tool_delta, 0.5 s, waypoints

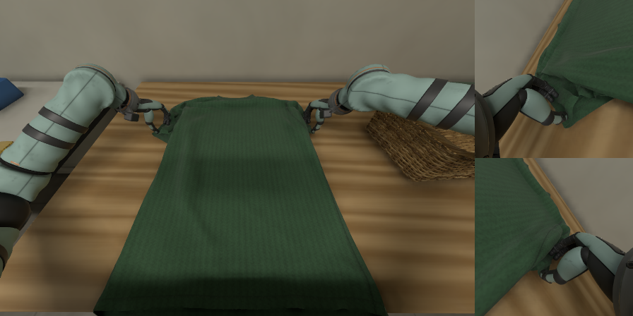R 240 346 413, 0 100 1, -22 -1 98, 32, tips 13 17 104, 18 61 105, 3 61 105. L -248 346 409, 0 100 0, -46 0 -89, 32, tips 12 -17 105, 18 -61 105, 3 -61 105. Base. Head 0 30. Camera 362, 0 78 62, 100 0 0

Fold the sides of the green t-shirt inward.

R500500503500500500501t500500501i500500500m500500500 L500500503500500500501t500500500i500499500m500500501 B500500500 E500501
